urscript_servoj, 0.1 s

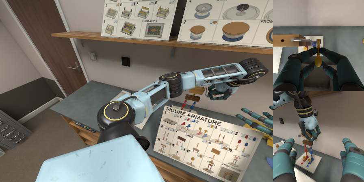R joints 68 -1 -53 43 -55 45 -166, 643 164 337, 21 98 -8, 98 -21 0, 112, tips 19 -66 131, 19 66 131, -19 66 131, -19 -66 131. L joints 86 31 -67 56 -126 103 -22, 643 336 288, 17 32 -93, 78 -63 -7, 1, tips 18 8 131, 19 -9 131, -19 -6 130, -19 6 130. Torso joints 799. Base. Head 72 38. Camera 82 84 651, 23 75 -62, 95 -30 0
servoj([1.1934, -0.0249, -0.9311, 0.7443, -0.9567, 0.7830, -2.9018]) # right
rq_move(0) # right
set_thumb([0.019, -0.066, 0.131]) # right
set_index([0.019, 0.066, 0.131]) # right
set_middle([-0.019, 0.066, 0.131]) # right
set_ring([-0.019, -0.066, 0.131]) # right
servoj([1.5068, 0.5361, -1.1707, 0.9788, -2.2045, 1.7891, -0.3886]) # left
rq_move(253) # left
set_thumb([0.018, 0.008, 0.131]) # left
set_index([0.019, -0.009, 0.131]) # left
set_middle([-0.019, -0.006, 0.130]) # left
set_ring([-0.019, 0.006, 0.130]) # left
set_torso([0.799])
set_base([0.000, 0.000, 0.0000])
set_head([1.2645, 0.6685])

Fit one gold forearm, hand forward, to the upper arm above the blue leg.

servoj([1.4990, 0.5411, -1.1545, 0.9711, -2.1860, 1.7841, -0.3817]) # left
rq_move(255) # left
set_thumb([0.018, -0.001, 0.127]) # left
set_index([0.020, 0.006, 0.124]) # left
set_middle([-0.019, 0.006, 0.124]) # left
set_ring([-0.019, -0.006, 0.124]) # left
set_base([0.000, 0.000, 0.0004])
